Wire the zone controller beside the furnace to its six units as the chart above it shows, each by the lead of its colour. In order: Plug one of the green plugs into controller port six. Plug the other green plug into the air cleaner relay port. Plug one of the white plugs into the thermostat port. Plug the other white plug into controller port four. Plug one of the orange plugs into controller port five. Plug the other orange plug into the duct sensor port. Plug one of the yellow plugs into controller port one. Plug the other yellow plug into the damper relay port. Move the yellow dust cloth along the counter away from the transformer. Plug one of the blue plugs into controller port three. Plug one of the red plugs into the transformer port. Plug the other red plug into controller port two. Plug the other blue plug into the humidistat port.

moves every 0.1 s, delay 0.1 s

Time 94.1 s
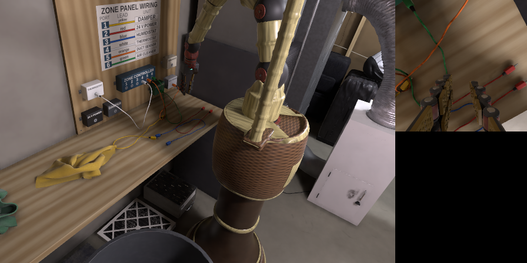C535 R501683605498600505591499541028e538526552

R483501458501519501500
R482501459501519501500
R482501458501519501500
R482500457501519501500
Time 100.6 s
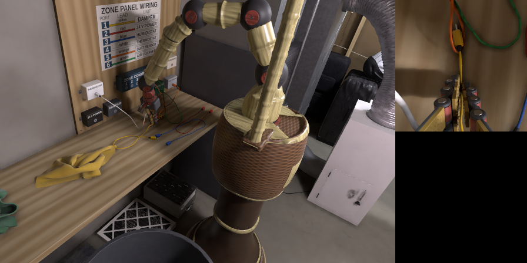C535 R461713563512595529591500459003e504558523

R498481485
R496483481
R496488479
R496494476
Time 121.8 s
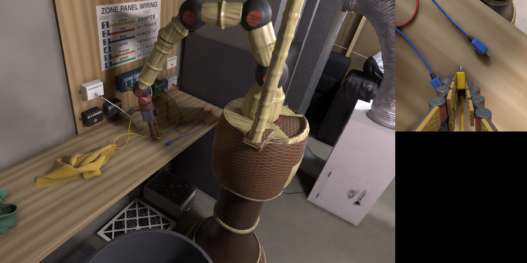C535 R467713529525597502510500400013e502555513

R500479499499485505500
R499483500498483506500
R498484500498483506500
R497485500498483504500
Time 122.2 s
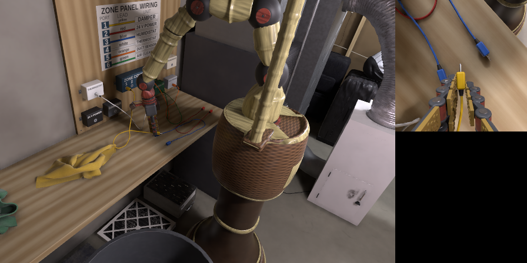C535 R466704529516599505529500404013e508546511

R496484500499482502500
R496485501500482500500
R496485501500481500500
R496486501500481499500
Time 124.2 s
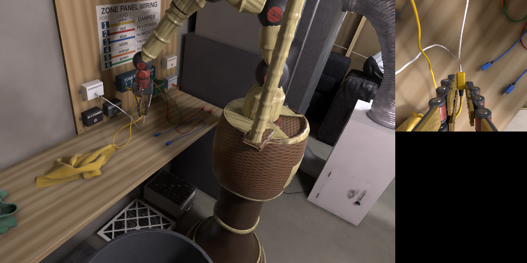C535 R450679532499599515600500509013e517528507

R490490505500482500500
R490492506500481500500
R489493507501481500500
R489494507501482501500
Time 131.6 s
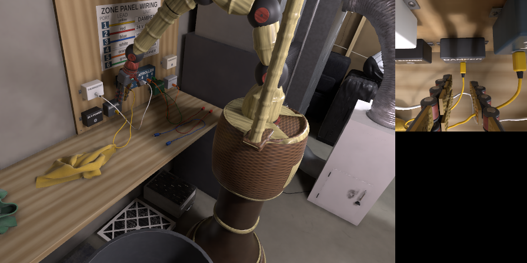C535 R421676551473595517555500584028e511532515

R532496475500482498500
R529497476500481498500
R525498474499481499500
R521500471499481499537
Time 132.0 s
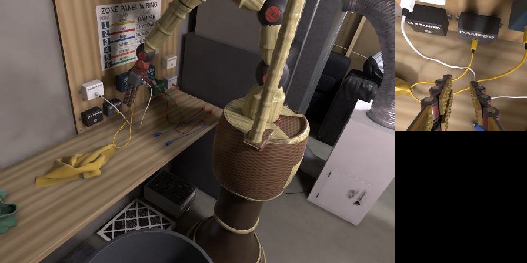C535 R434671538471595510533500594028e519523511

R512503468500481499500
R501507467500481499500
R491509468500482498500
R485510470499482498500
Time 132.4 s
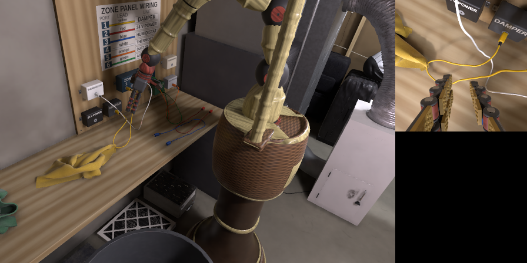C535 R439672527470595503509500600028e521523508

R483510472499481499500
R483509472500481500500
R483508472500481500500
R483509472500481500500
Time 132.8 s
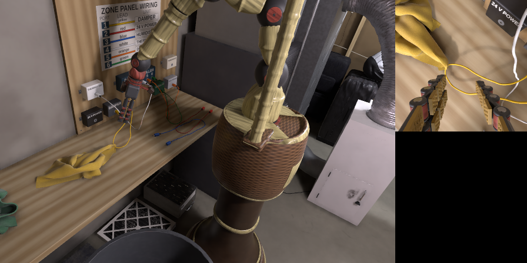C535 R430678513473596494479500598052e515529505

R482510472500482500500
R482511473500482500500
R484515475500482500500
R487520478500481500500
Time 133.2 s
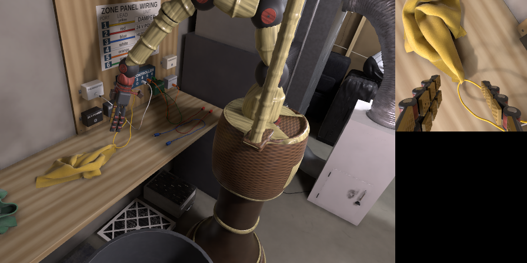C535 R422682502476596489456500590065e508536501

R491525484500482500500
R494528490500483500500
R498527495499487500500
R500523499499491501500
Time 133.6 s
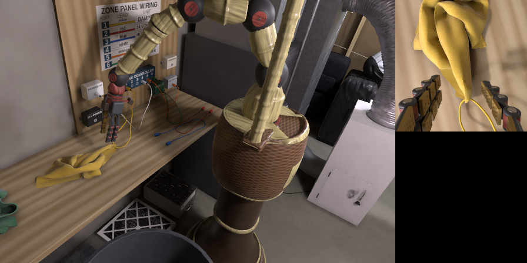C535 R416692494481597483434500575065e500547499

R502513501
R503503501500499501500
hold
hold
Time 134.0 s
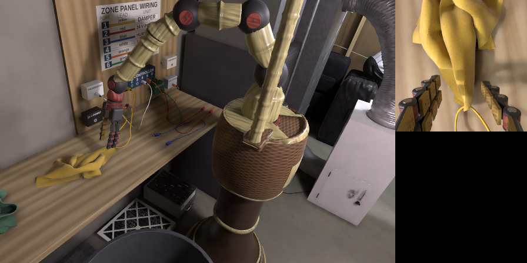C535 R416700494483597480426500567065e498553500

R502506500
R502513500
R503519500
R503519500
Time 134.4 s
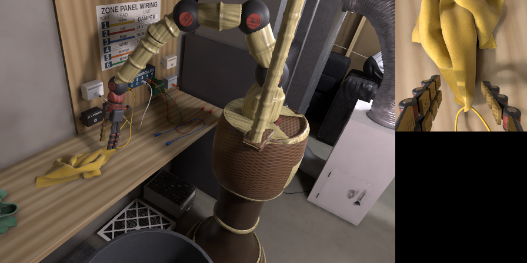C535 R416703493483597481426500567065e497555500

R503518500
R503515500
R502510500
R502506501
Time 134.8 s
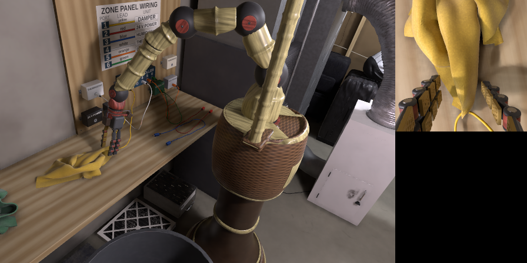C535 R417711493483597481426500567065e495561500

R501502501
hold
hold
R502497500500500500460
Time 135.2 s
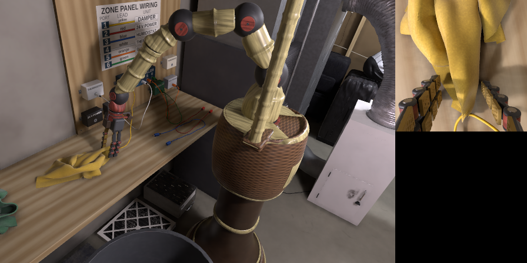C535 R417714493482597481426500567065e494563500

R502498500500500500460
R501498500500500500460
hold
R501498500500500500460
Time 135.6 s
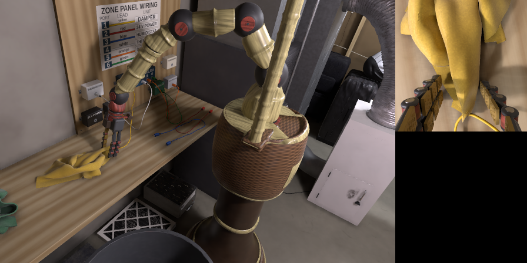C535 R417714493483597481426500567058e494563500

R502498500500500500460
R502498500500500500460
R502498501500500500463
hold
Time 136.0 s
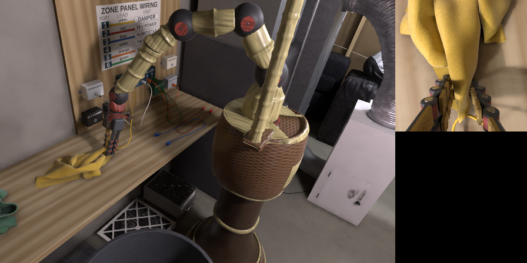C535 R417714493483597481426500567028e494563500

hold
hold
hold
hold
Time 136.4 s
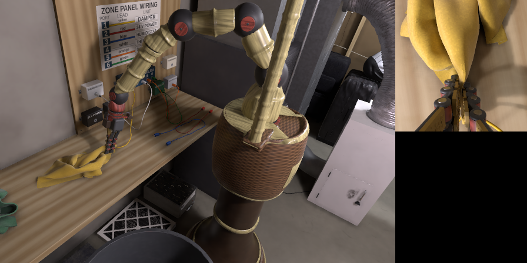C535 R417714493483597481426500567003e494563500

hold
hold
hold
R500495497
R498492494
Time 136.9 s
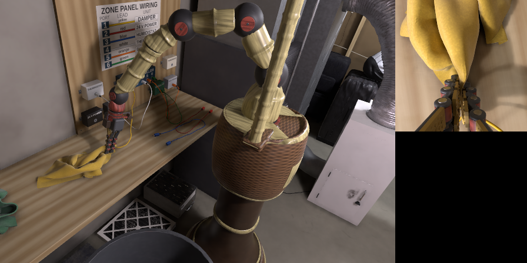C535 R417714493483597481426500567002e494563500

R496489491
R494489489
R492490487
R491492486
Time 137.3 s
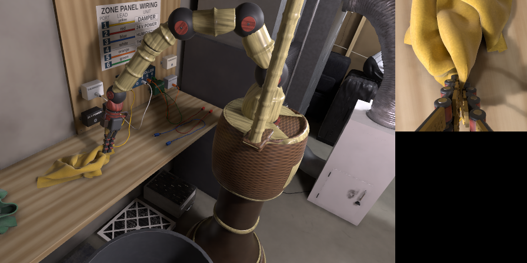C535 R415711490483597481426500567002e494561498

R491495486
R491496486
R491496486
R492497487
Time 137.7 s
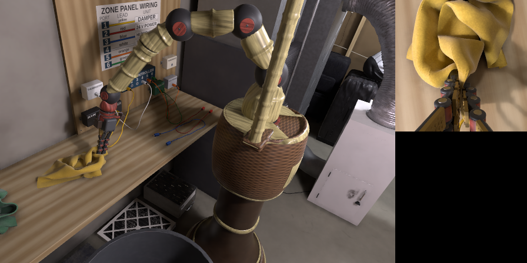C535 R410709484483597481426500567002e492562495

R493498488
R495498490
R499499492
R500498495
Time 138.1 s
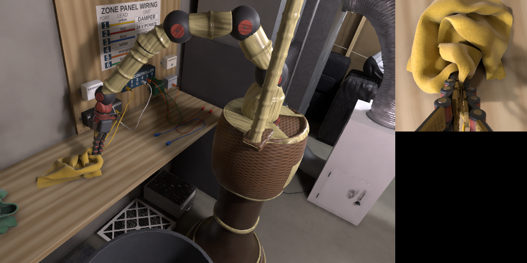C535 R406709481483597481426500567002e490563493

R501498496
hold
hold
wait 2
R501499499
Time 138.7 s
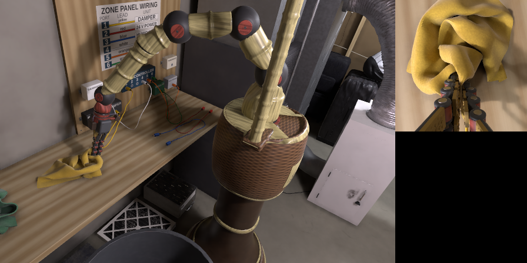C535 R406709480483597482426500567002e490563492

R500498502
R500498505
R500498507
R500499507
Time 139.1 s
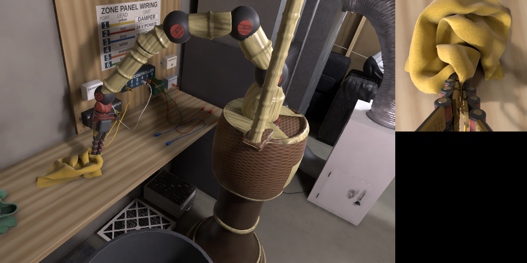C535 R406709482483597481426500567002e490564493

R500498506499500501528
hold
hold
R502498501
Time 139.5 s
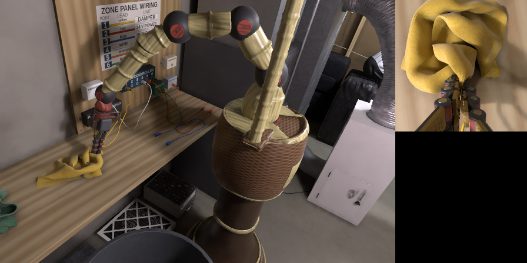C535 R405709484482596481426500567002e490564495

hold
hold
hold
hold
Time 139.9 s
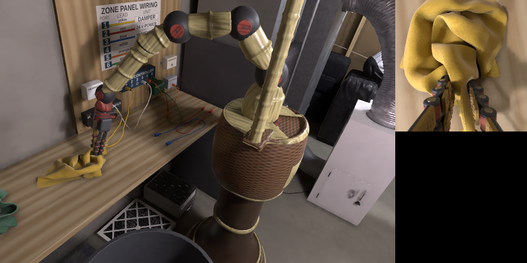C535 R405709484482596480426500567023e490564495

R502497500
R502491499
R502485498
R502477496
